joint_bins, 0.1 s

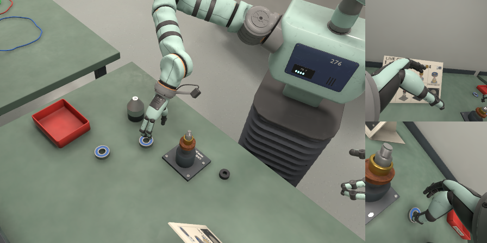R joints 71 98 -70 122 77 -65 86, 485 -368 95, 0 0 -100, 98 -19 0, 56, tips 13 5 105, 21 73 105, 6 73 106. L joints 70 53 -18 102 101 -76 90, 562 96 349, 0 -84 -55, -100 5 -8, 81, tips 13 10 103, 18 -89 104, 3 -89 105. Torso joints 223. Base. Camera 993 -79 806, -61 -25 -75, -46 88 8

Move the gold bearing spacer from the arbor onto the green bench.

136 125 132 131 139 117 128 177 128 128 128 128 128 128 128 128 128 128 128 128 128 128 128 128 255 128 128 128 128 128 128 128 128 128 128 128 128 128
